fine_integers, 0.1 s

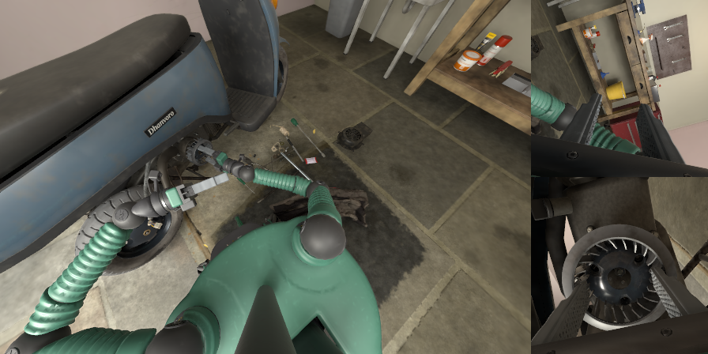R 671 -82 327, 90 41 -15, -14 -6 -99, 78. L 347 -74 597, -17 -98 1, -49 9 87, 45. Camera 84 -37 1056, 38 -27 -89, -58 -82 0
67086,-8191,32655,-15111,9773,-8366,7767,34702,-7418,59659,14743,-5364,2755,4479

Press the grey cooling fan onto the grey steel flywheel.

67254,-8063,32639,-15097,9763,-8373,8034,34698,-7432,59658,14739,-5381,2770,4480
